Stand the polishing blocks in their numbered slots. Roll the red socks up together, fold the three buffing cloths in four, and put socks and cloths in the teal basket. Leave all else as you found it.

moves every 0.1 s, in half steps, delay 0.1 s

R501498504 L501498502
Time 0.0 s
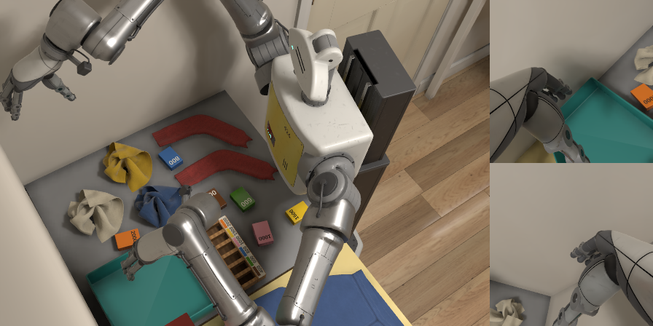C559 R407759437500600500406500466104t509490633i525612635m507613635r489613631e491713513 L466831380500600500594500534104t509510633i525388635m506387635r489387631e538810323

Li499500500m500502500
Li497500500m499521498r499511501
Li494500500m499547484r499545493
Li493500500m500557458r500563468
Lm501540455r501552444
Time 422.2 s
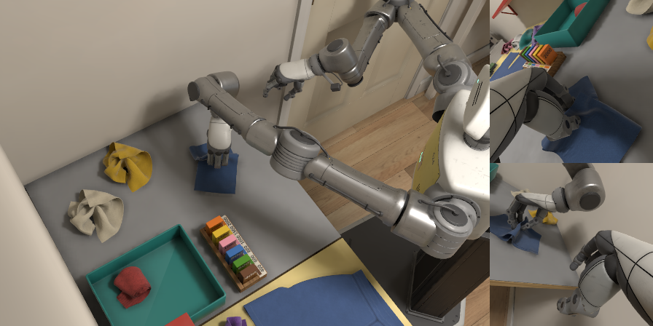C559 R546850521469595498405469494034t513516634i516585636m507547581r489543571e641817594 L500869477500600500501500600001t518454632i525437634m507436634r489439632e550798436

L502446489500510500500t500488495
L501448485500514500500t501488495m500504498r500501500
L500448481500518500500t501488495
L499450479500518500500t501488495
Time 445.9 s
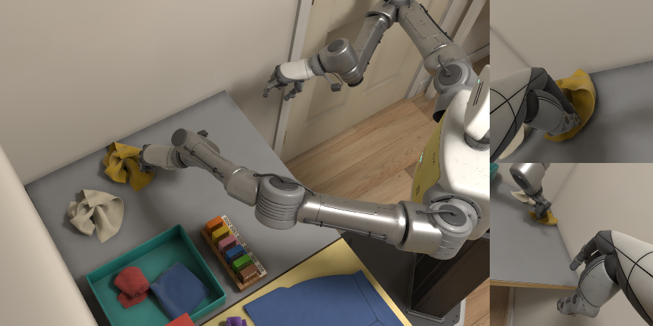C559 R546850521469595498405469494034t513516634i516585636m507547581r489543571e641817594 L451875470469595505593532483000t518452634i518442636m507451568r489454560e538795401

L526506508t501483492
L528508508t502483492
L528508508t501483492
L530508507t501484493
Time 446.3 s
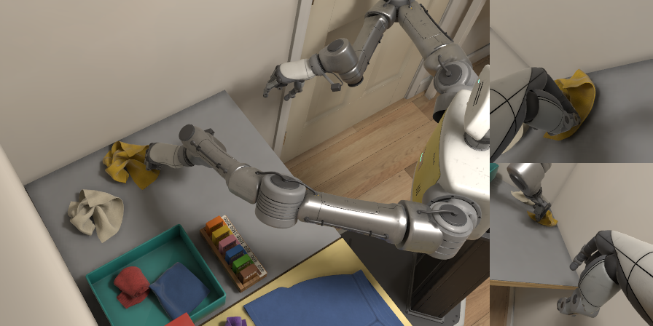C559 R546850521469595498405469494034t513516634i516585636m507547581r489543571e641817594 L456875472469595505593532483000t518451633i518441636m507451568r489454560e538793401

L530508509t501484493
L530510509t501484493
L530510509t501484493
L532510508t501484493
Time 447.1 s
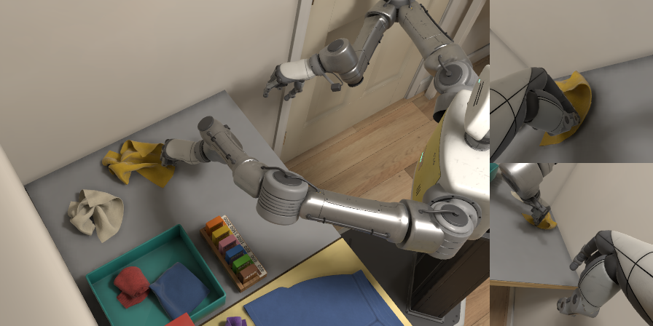C559 R546850521469595498405469494034t513516634i516585636m507547581r489543571e641817594 L467876476468595505593532483000t519450633i518441637m507451568r489454560e539789402

L535512509t501485494
L533512510t501485494
L532512508t501485494
L532512508t501485493
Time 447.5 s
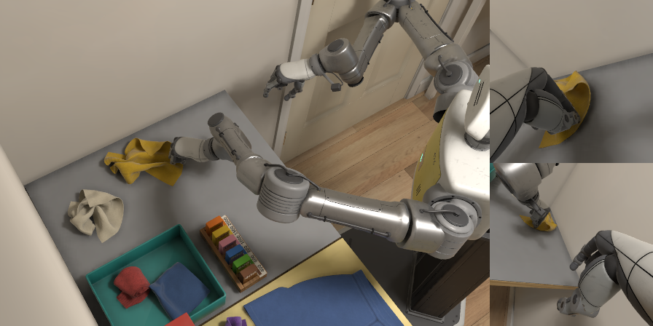C559 R546850521469595498405469494034t513516634i516585636m507547581r489543571e641817594 L473876478468595506593532483000t519449633i517440637m507451568r489454560e539788402

L530512509t501485493
L530512509t501485493
L530512509t501485494
L528512508t501485494i504526490
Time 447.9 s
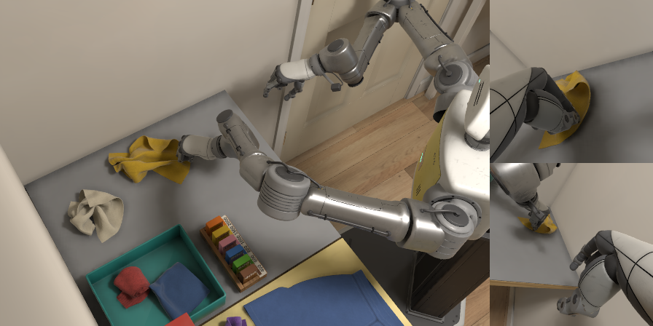C559 R546850521469595498405469494034t513516634i516585636m507547581r489543571e641817594 L478876480468595506593532483000t519449633i517440637m507451568r489454560e540787403

L525512506t501485494
L525510506t501486493i504527489
L525512506t501485493
L523512505t501484493
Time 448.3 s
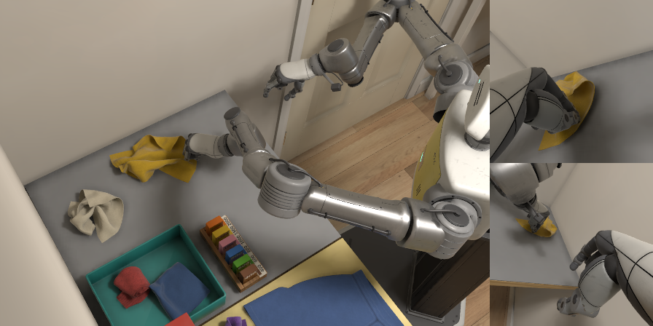C559 R546850521469595498405469494034t513516634i516585636m507547581r489543571e641817594 L483876481468595506593532483000t519449633i519440637m507451568r489454560e540786404

L518510504t501485493
L513508502t501485493
Lt501485493
Lt501484493
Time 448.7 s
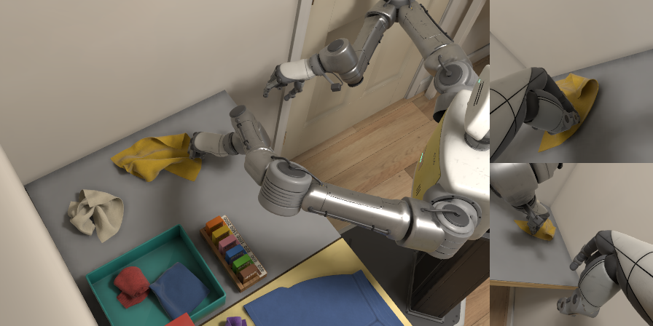C559 R546850521469595498405469494034t513516634i516585636m507547581r489543571e641817594 L486876482468595506593532483000t519449633i518440637m507451568r489454560e540785405

Lt501484493
Lt501484493
Lt501484493
Lt501484493
Lt501484493
Lt501484493
Lt501484493
Lt501484493
Lt501484493
Lt501484493
Lt501484493
Lt501484493
Lt501484493
Lt501484493
Lt501484493
Lt501484493
Lt501484493
Lt501484493
Lt501484493
Lt501484493
Lt501484493
Lt501484493
Lt501484493
Lt501484493
Lt501484493
Lt501484493
Lt501484493
Lt501484493
Lt501484493
Lt501484493
Lt501484493
Lt501484493
Lt501484493
Lt501484493
Lt501484493
Lt501484493
Lt501484493
Lt501484493
Lt501484493
Lt501484493
Lt501484493
Lt501484493
Lt501484493
Lt501484493
Lt501484493
Lt501484493
Lt501484493
Lt501484493
Lt501484493
Lt501484493
Lt501484493
Lt501484493
Lt501484493
Lt501484493
Lt501484493
Lt501484493
Lt501484493
Lt501484493
Lt501484493
Lt501484493
Lt501484493
Lt501484493
Lt501484493
Lt501484493
Lt501484493
Lt501484493
L504502499t501489496i503521492m500500502r500501501
L506494498t499502499i501508496m500501506r500501505
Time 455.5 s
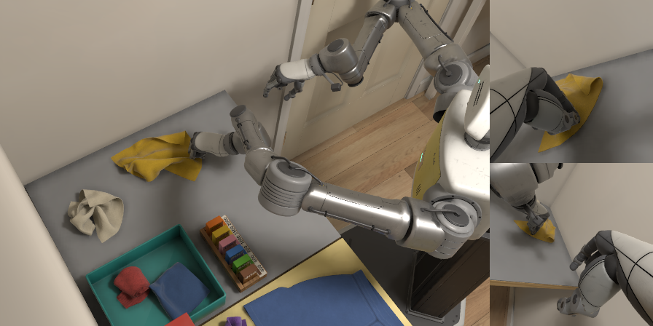C559 R546850521469595498405469494034t513516634i516585636m507547581r489543571e641817594 L486876483469595505593532483000t519449633i518440637m507451568r489454560e540785405

L504482499499500498500t498512501i499497499m500502511r500500507
L503470501t499506501i499498500r500502509
L497464509t499505501i499498500m500500506
L493468517502498499500t499504501i499497500
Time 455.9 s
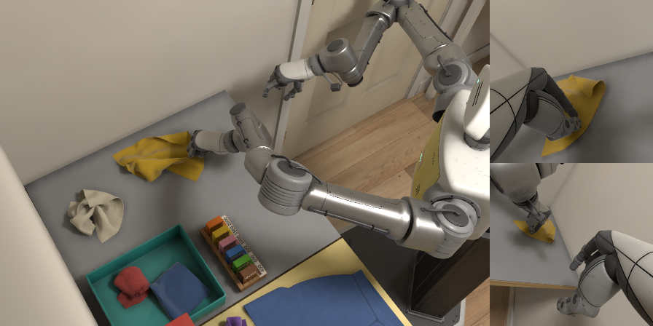C559 R546850521469595498405469494034t513516634i516585636m507547581r489543571e641817594 L487873483470595505594531483000t517458634i517439636m507454578r489455568e540783405

L487478523501496502500t499507500i499494499
L484486529501494502500t498510500i499490500
L482488529501494502500t498511500i499489500
L482488529501494502500t498511500i499489500
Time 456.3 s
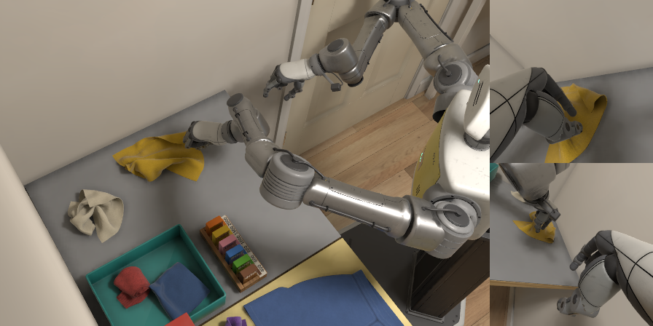C559 R546850521469595498405469494034t513516634i516585636m507547581r489543571e641817594 L484868488469595505594531485006t516465634i517434635m507453581r489457571e541782409

L482488527501494504500i500493500
L484488529501494504500
L484490529501496504500
L482490529501496504500
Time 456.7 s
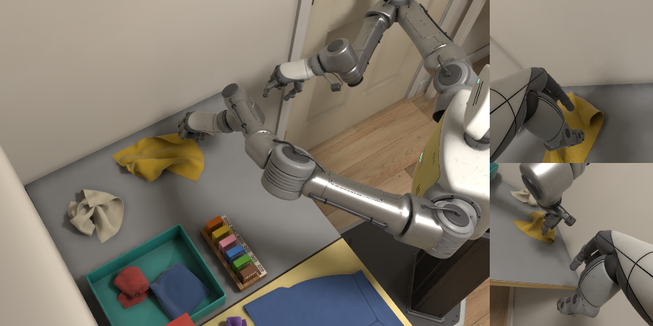C559 R546850521469595498405469494034t513516634i516585636m507547581r489543571e641817594 L480866494467594503594533490022t514476634i516423636m507453581r489457571e543784416

L485490524501496504500
L491492516
L496494506501498502500
hold
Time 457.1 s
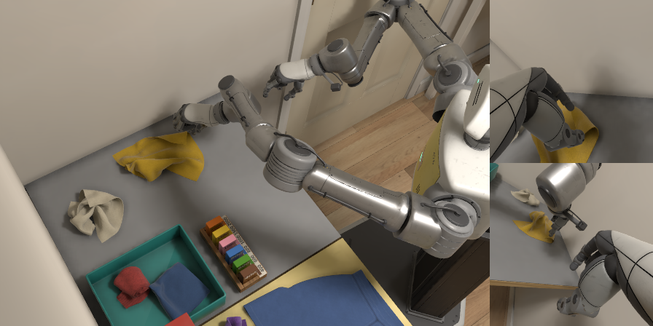C559 R546850521469595498405469494034t513516634i516585636m507547581r489543571e641817594 L477864499466594503594534492022t514476634i516423636m507453581r489457571e544787421

L502498499
hold
hold
hold
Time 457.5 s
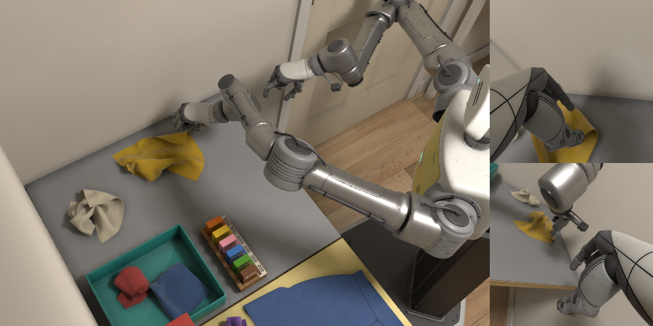C559 R546850521469595498405469494034t513516634i516585636m507547581r489543571e641817594 L477864500465594503593535493022t514476634i516423636m507453581r489457571e544787422

hold
L501504496501500502500i500499500
L503510495499500504500
L503514497499500504500
L503514497
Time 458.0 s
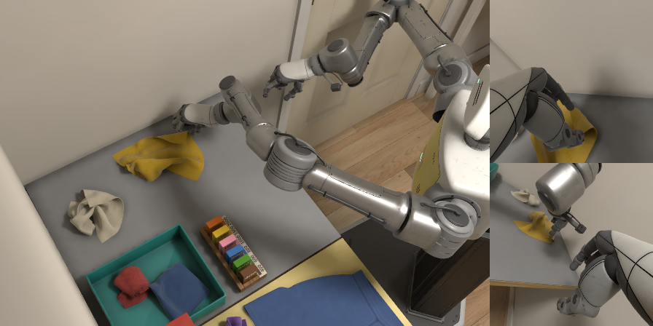C559 R546850521469595498405469494034t513516634i516585636m507547581r489543571e641817594 L477866500464593502593536493023t514476634i516422636m507453581r489457571e544787422

L501512497501500502500
L501512497501500504500t500501500i500499500
L501512497
L503514497
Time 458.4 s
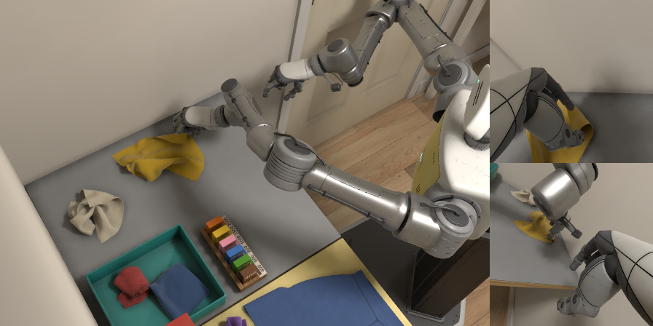C559 R546850521469595498405469494034t513516634i516585636m507547581r489543571e641817594 L477869500462592503592538493023t514477634i517422636m507453581r489457571e545789423

L501514496501500502500
L501514497t500498500i499502500
L501508497499500504500t500495499i500505499m500500499
L499502498499500504500t500498500i500502500
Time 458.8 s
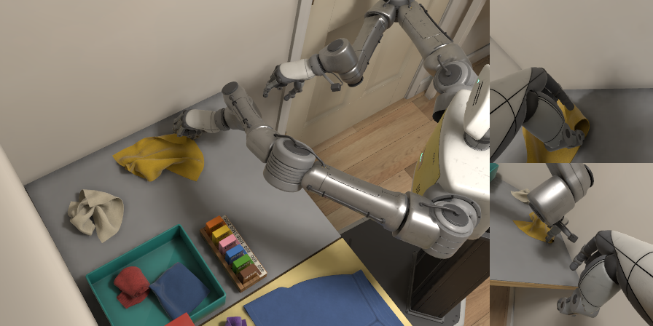C559 R546850521469595498405469494034t513516634i516585636m507547581r489543571e641817594 L476872500461592503592539493023t514476634i516422636m507453580r489457571e544791424

L497498499500500506500t500499500i500501500
L497498497502500506500t500495499i500504499r500500499
L499500496502500506500t500499500i500501500m499500501r500500501
L497500497500500506500t501497500i500504500
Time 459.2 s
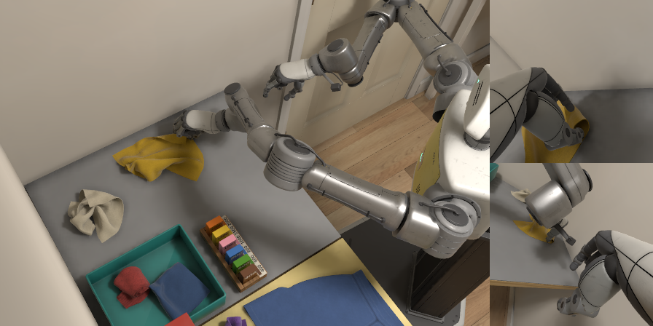C559 R546850521469595498405469494034t513516634i516585636m507547581r489543571e641817594 L476872500457590503590543493016t515472634i516426635m507453580r489457571e545792425

L499500498501500508500t501497501r500500501
L499500498501500510500i500504500
L499500498501500510500t501496500i500504500
L497500499501500508500t501496500i500504500
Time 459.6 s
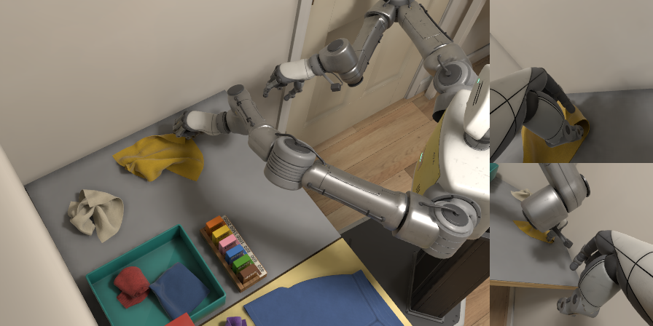C559 R546850521469595498405469494034t513516634i516585636m507547581r489543571e641817594 L475873500452588504587548493012t515469635i517429635m506453580r489457572e545793426

L499500498500500506500i500504500
L499500498t500496499i500503499m500500499r500500499
L499500498t501491497i501509497m500500497r500500497
L499500496501500502500t500498500i500502500m501500500r500500499
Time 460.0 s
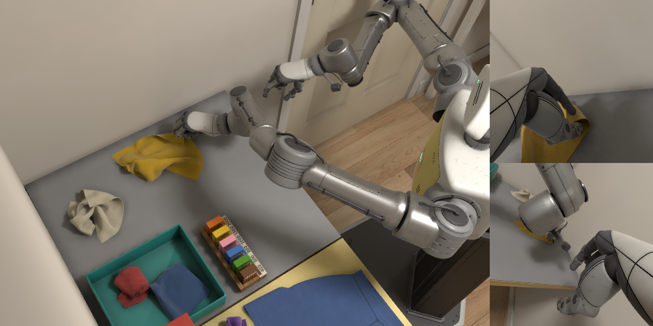C559 R546850521469595498405469494034t513516634i516585636m507547581r489543571e641817594 L474873500449586504586551493005t516464634i517434635m506453580r489457571e545794427

L499500496501500504500t500499501m500500501r500500501
L499500498i500499502
L499500498t500498501i500503501
L499500498501498502500i500504500
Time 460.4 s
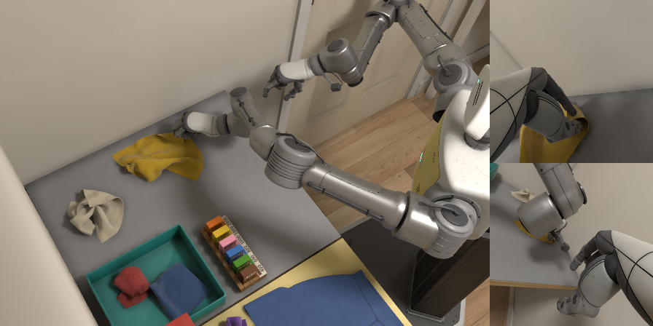C559 R546850521469595498405469494034t513516634i516585636m507547581r489543571e641817594 L473874500448585504585552493001t517462634i517435636m507453580r489457571e546794427

Lt501493498i501507498m500500499r500500499
L501498497501500502500t501486495i502513495m500500497r500500497
Lt501487496m500500496
Lt501485495i502513495r500500497
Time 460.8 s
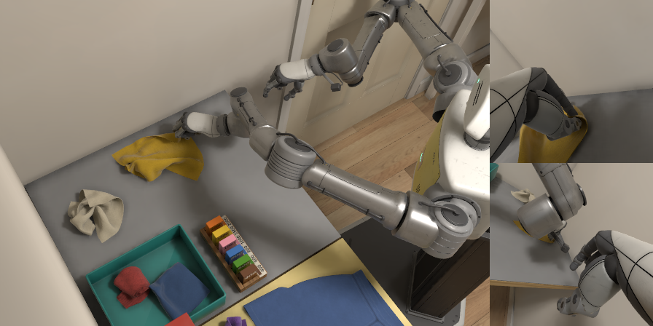C559 R546850521469595498405469494034t513516634i516585636m507547581r489543571e641817594 L473874500447585504584553494000t517458634i518441635m507453578r489456569e546795428

Lt501484494i502514494m500500497r500500497
Lt502484494m500500497r500500497
Lt502484494m500500497r500500497
Lt502484494m500500497r500499497
Lt502484494m500500497r500499497
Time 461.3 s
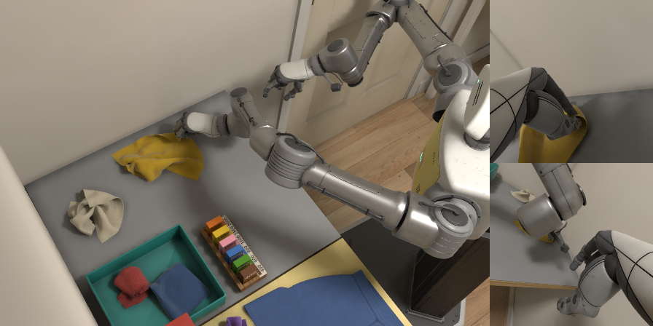C559 R546850521469595498405469494034t513516634i516585636m507547581r489543571e641817594 L473874500447585504584553494000t517457634i518441635m507453573r489456565e546795428

Lt502484494m500500497r500499497
Lt502484494m500500497
Lt502484494m500500497r500499498
Lt502484494m500499498
Lt502484494r500498499
Lt502484494m500499499
Lt502484494
L503490495499500498500t502484494
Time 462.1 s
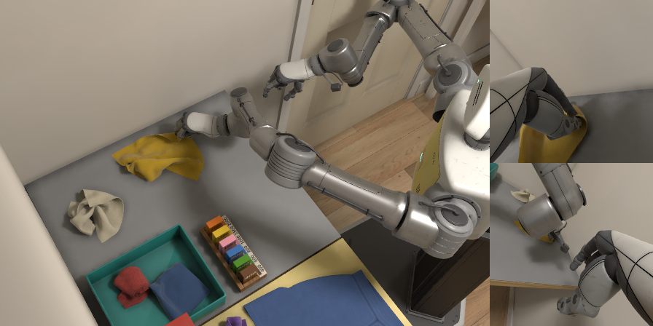C559 R546850521469595498405469494034t513516634i516585636m507547581r489543571e641817594 L473874500447585504584553494000t517457634i518441635m507451568r489453560e546795428

L502478493499500496500t502484494
R501496497 L502460487500500494500t502484494
L501444483499500490500t502484494
R501496496 L502436480500500487500t502484494
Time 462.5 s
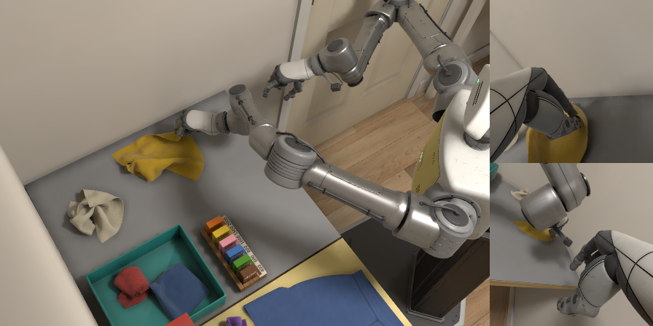C559 R546850521469595498405469494034t513516634i516585636m507547581r489543571e641817594 L473869498450586504586551493000t517457634i518441635m507451568r489453560e545791426

R501496496 L502434480500500487500t502484494
R501496496 L502434480500500487500t502484494
R500494494 L500432481499500485500t502484494
R499494492 L502434480499500485500t502484494
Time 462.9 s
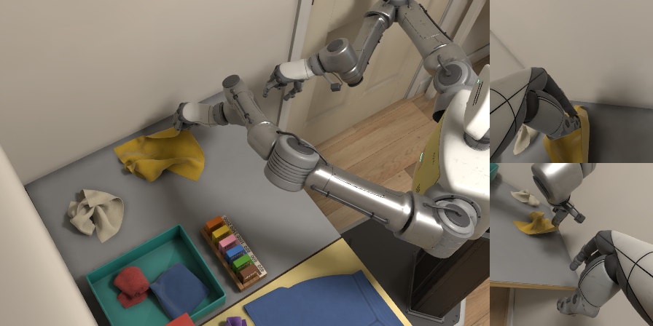C559 R545849521469595498405469494034t513516634i516585636m507547581r489543571e640817593 L474856495457590503590543493000t517457634i518441635m507451568r489453560e544781419

R499492490 L503436478497500486500t502484494
R498492488497502499500 L505436477498500488500t502484494
R497492491491506499500 L509436476497498491500t502484494
R497492491486508496500 L513438475494496494500t502484494
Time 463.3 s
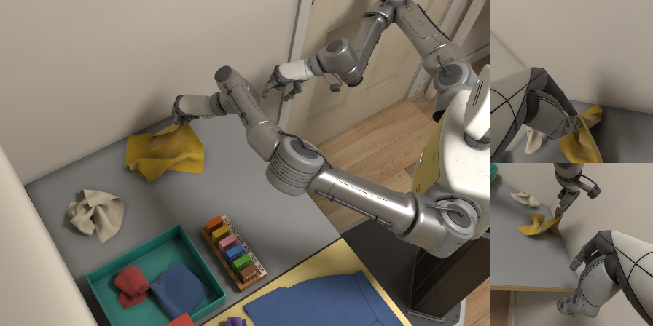C559 R545848519470595496405469495034t513516634i516585636m507547581r489543571e638817593 L474843491466594502594534493000t517457634i518441635m507451568r489453560e545773412

R497492491484510497500 L515440476492496494500t502484494
R497490491484512497500 L514442474494496494500t502484494
R496492489484512495500 L516440473494494494500t502484494
R496490487484512495500 L516440471494494496500t502484494
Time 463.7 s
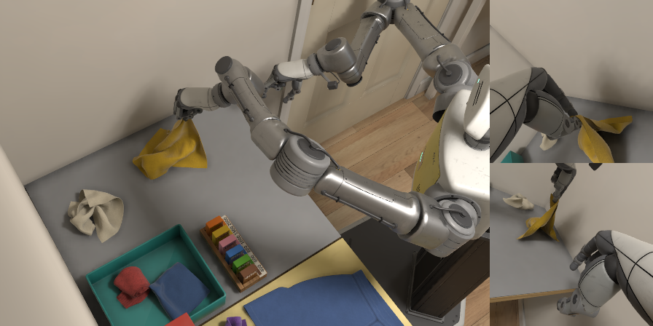C559 R544847517471595488404472506034t513516634i516585636m507547581r489543571e637818592 L477831486470595497595530494000t517457634i518441635m507451568r489453560e546765407

R496490487484512497500 L516440473492496496500t502484494
R496490487482512498500 L516442473492496494500t502484494
R495490485482510498500 L516440473492494494500t502484494
R495490485484510497500 L516442473494494494500t502484494
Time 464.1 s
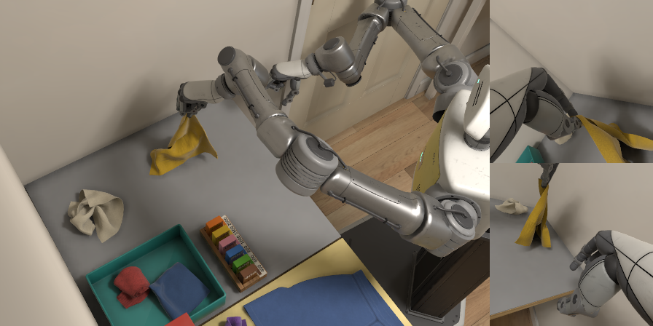C559 R543845515473594478404476517034t513516634i516585636m507547581r489543571e635820591 L480819480473596491596527496000t517457634i518441635m507451568r489453560e549758404

R495490485484512497500e483500493 L516442471494496494500t502484494
R495488485484512497500e485506494 L517442469494496494500t502484494
R494490483482512496500e485510492 L520442470492496494500t502484494
R496490480480512498500 L522450471492494494500t502484494
